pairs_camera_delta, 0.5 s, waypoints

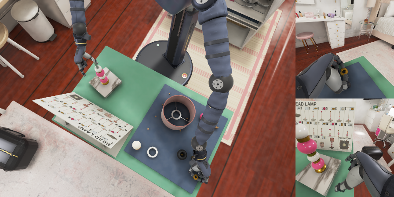R -339 -177 1114, 44 60 67, -64 73 -23, 59, tips 15 -4 125, 15 97 125, 6 43 75, -10 41 66, -22 39 59. L 245 414 985, -37 69 62, -79 -58 18, 11, tips 17 -28 106, 18 -64 107, 6 -43 71, -10 -40 64, -21 -39 56. Base. Camera 1081, 0 -30 -95

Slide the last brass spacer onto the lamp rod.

R: position x=+0 y=+0 z=+1 rotation rx=+0.4 ry=-0.2 rz=+0.4 grip=-1 thumb thumb_x=+0 thumb_y=+0 thumb_z=+0 index index_x=+0 index_y=-1 index_z=+1 middle middle_x=+0 middle_y=+0 middle_z=+0 ring ring_x=+0 ring_y=+0 ring_z=+0 little little_x=+0 little_y=+0 little_z=+0 | L: position x=-60 y=-78 z=-49 rotation rx=-0.2 ry=+1.7 rz=+6.5 grip=-11 thumb thumb_x=+0 thumb_y=-3 thumb_z=-1 index index_x=+1 index_y=+6 index_z=-3 middle middle_x=+0 middle_y=+0 middle_z=-6 ring ring_x=+0 ring_y=+0 ring_z=-5 little little_x=+0 little_y=+0 little_z=-3 | base forward=+0 left=+0 turn_left=-0.1
